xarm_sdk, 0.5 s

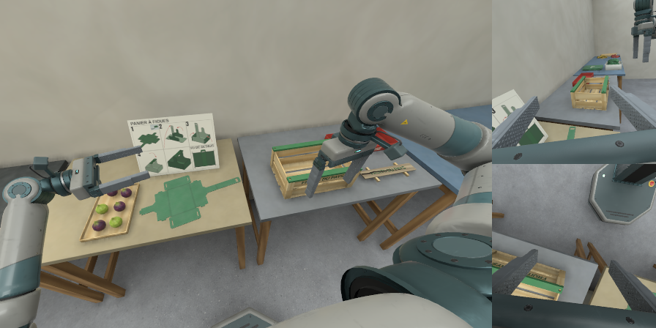R 351 -390 1132, 0 1 -100, 0 100 1, 128. L 635 113 1157, 15 -99 -7, -99 -16 3, 128. Base. Head -22 45. Camera 129 -39 1560, 65 -26 -71, -37 -93 0
right.set_servo_cartesian([350.9, -389.9, 1132.0, 179.7, 0.0, 180.0])
right.set_gripper_position(850)
left.set_servo_cartesian([635.4, 112.7, 1157.1, 156.1, -85.3, -57.2])
left.set_gripper_position(850)
base.move(0.0, 0.0, 0.0)
head.move(-22.0, 45.0)

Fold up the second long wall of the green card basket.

right.set_servo_cartesian([352.0, -384.1, 1133.9, 180.0, -0.1, 180.0])
left.set_servo_cartesian([636.4, 118.6, 1156.1, 154.6, -85.4, -55.7])
base.move(0.0, -2.4, -0.1)
